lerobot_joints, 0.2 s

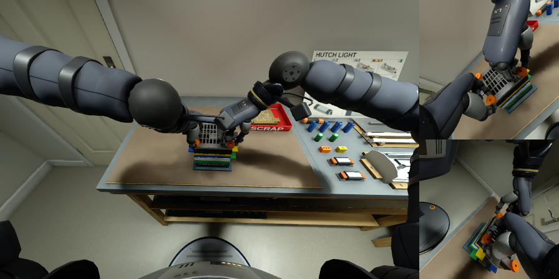R joints 98 46 -82 116 117 -66 -28, 398 -62 149, 0 -1 -100, -14 99 -1, 7, tips 14 31 124, 16 62 125, 6 44 68, -10 40 60, -21 40 54. L joints 124 31 -103 133 78 -74 93, 403 41 150, 0 0 -100, -97 22 0, 7, tips 16 -31 124, 15 -62 125, 7 -44 68, -10 -40 60, -21 -40 55. Torso joints 616. Base. Head 0 48. Camera 129 0 466, 67 0 -74, 0 -100 0
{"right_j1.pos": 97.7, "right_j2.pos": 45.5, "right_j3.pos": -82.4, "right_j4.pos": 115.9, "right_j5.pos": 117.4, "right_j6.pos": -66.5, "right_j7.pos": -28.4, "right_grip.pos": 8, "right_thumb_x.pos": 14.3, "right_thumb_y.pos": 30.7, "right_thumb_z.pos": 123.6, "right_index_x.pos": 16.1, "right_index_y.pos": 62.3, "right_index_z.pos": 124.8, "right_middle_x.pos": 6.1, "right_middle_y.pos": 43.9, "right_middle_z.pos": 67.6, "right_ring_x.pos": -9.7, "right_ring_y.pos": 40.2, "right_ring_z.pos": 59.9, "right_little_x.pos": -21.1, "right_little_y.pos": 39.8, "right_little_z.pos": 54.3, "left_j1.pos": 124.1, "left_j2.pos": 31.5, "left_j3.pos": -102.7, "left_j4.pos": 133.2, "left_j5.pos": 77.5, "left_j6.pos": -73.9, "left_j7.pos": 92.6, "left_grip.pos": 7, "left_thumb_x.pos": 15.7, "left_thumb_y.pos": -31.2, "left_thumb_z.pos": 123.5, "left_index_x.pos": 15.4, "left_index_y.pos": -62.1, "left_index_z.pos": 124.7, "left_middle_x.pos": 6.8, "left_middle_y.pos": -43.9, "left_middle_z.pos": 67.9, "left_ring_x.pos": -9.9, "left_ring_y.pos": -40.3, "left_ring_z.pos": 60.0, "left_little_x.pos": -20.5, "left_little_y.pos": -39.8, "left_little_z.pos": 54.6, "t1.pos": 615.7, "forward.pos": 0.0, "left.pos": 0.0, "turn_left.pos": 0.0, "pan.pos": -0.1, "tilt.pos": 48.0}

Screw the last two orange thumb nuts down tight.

{"right_j1.pos": 105.2, "right_j2.pos": 49.4, "right_j3.pos": -89.4, "right_j4.pos": 125.1, "right_j5.pos": 103.6, "right_j6.pos": -57.0, "right_j7.pos": 1.7, "right_grip.pos": 0, "right_thumb_x.pos": 17.2, "right_thumb_y.pos": 39.0, "right_thumb_z.pos": 121.7, "right_index_x.pos": 17.1, "right_index_y.pos": 54.0, "right_index_z.pos": 122.4, "right_middle_x.pos": 6.1, "right_middle_y.pos": 43.9, "right_middle_z.pos": 65.1, "right_ring_x.pos": -9.7, "right_ring_y.pos": 40.8, "right_ring_z.pos": 57.4, "right_little_x.pos": -20.9, "right_little_y.pos": 39.9, "right_little_z.pos": 53.4, "left_j1.pos": 120.5, "left_j2.pos": 39.7, "left_j3.pos": -101.9, "left_j4.pos": 132.6, "left_j5.pos": 79.8, "left_j6.pos": -60.8, "left_j7.pos": 64.0, "left_grip.pos": 0, "left_thumb_x.pos": 15.8, "left_thumb_y.pos": -39.5, "left_thumb_z.pos": 121.0, "left_index_x.pos": 16.5, "left_index_y.pos": -53.4, "left_index_z.pos": 122.1, "left_middle_x.pos": 6.8, "left_middle_y.pos": -43.9, "left_middle_z.pos": 65.4, "left_ring_x.pos": -9.9, "left_ring_y.pos": -41.4, "left_ring_z.pos": 57.3, "left_little_x.pos": -20.6, "left_little_y.pos": -39.5, "left_little_z.pos": 52.8, "t1.pos": 616.1, "forward.pos": -0.1, "left.pos": 0.0, "turn_left.pos": 0.0, "pan.pos": -0.1, "tilt.pos": 48.0}
